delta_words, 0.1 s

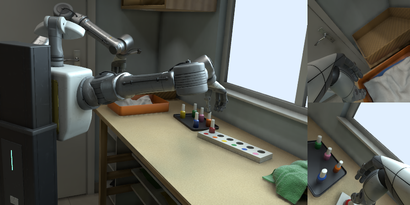R 291 391 1448, 0 100 0, 80 0 61, 36, tips 14 25 134, 25 77 135, 6 76 136, -12 77 131. L -169 349 1810, 5 99 -9, 46 -11 -88, 28, tips 15 -28 134, 25 -72 135, 6 -73 136, -11 -73 131. Base. Camera 517, 1 25 97, 100 -5 0

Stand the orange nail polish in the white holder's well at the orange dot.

R right 3 up 3 away 33 tipaway 0t500500500i500499500m500500500r500500500 L right 0 close 1t500500500i500500500m500500500r500500500 B500500500
